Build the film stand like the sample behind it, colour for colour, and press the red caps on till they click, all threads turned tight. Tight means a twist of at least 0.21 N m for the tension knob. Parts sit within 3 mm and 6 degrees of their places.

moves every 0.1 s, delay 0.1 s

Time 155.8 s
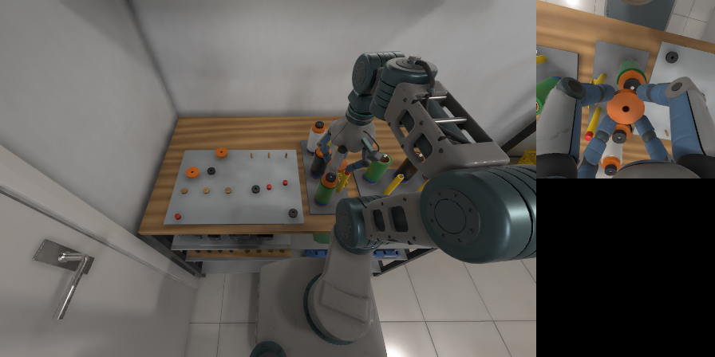C555 R554617348500600500415500553044t500468657i532500657m500531657r469500657e560550276 E502555

R555501512500499499500
R555501512500499499500
R555501512501499499500
R555501512501499499500
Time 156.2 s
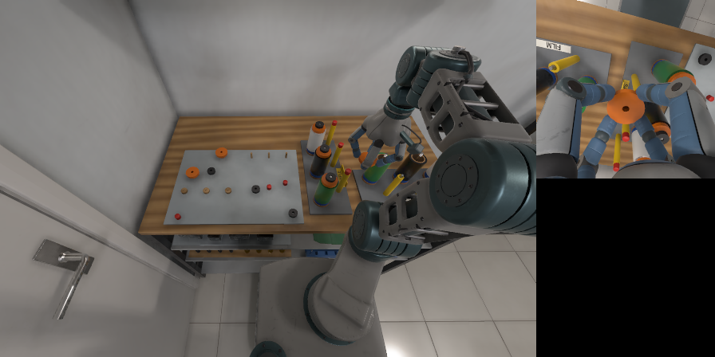C555 R577617353499600499414500552044t500468657i532500657m500531657r469500657e564547283 E502555

R555500512501499499500
R555501512500499499500
R555501512500499499500
R555501512501498499500
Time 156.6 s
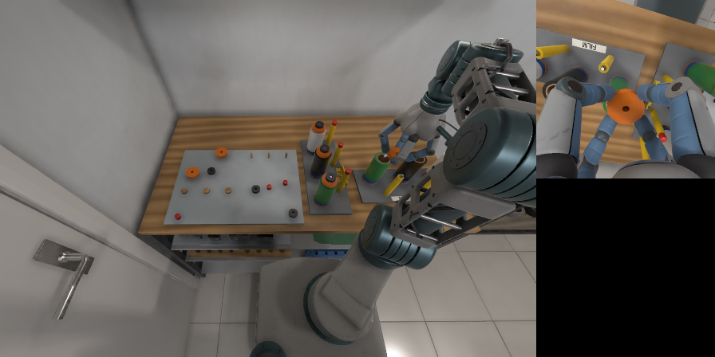C555 R597617357499600500414499550044t500468657i532500657m500531657r469500657e572546292 E502555

R555501512
R555501512
R555501512500499499500
R555501512
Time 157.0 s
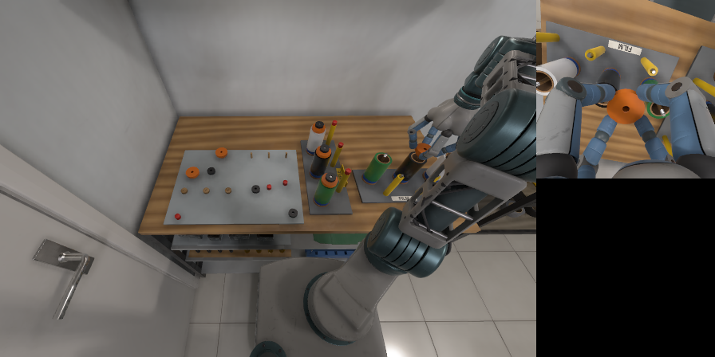C555 R623618363499600500413499548044t500468657i532500657m500531657r469500657e584548303 E502555

R555501512500499499500
R553503511501499499500
R548506511501499500500
R540509509
